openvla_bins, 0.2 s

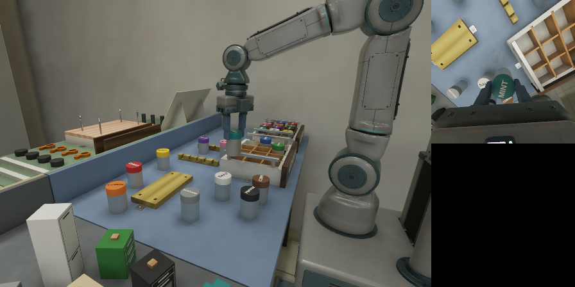R 58 -29 705, -2 95 30, 82 -16 56, 48. Base. Camera 363, 2 -95 -30

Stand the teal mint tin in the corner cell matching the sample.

131 123 144 127 156 137 87 128 128 128
